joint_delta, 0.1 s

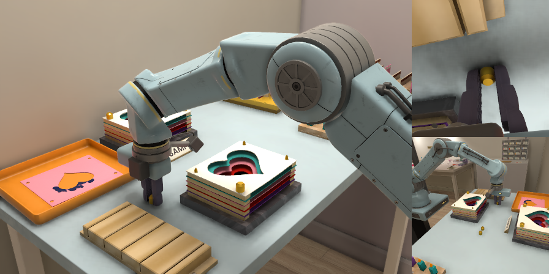R joints -2 50 -4 66 -18 76 -113, 703 -2 814, 0 0 -100, 100 -1 0, 14. Torso joints 366. Base. Camera 172 467 1264, 59 -69 -42, -76 -65 -2

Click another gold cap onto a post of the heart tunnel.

R500493500492493518494486 B500500500
